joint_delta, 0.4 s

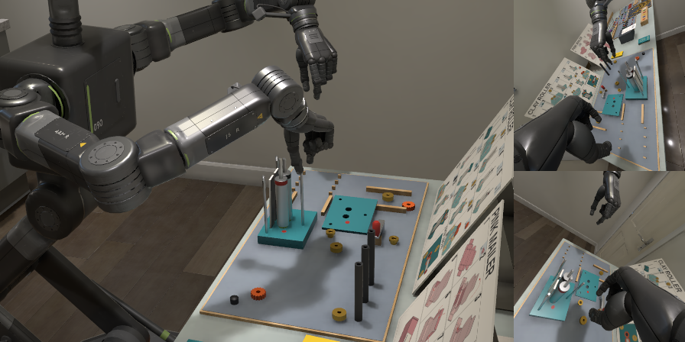R joints 91 30 -73 81 103 -69 -27, 544 -46 205, 0 6 -100, 25 97 6, 14, tips 15 27 125, 15 67 126, 6 43 74, -10 40 66, -22 39 59. L joints 101 63 -77 103 103 -70 -9, 482 242 245, 0 0 -100, -64 77 0, 24, tips 15 -19 124, 15 -74 126, 6 -43 74, -10 -40 66, -21 -39 60. Torso joints 250. Base. Camera 895 -1253 821, -31 84 -45, 94 32 -6

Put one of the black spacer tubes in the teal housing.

R486455515287493481375499t500500500i500500500m500500500r500500501l500501499 L500500500501500500500501t500500500i500500500m500500499r500500500l500500500 B500500500
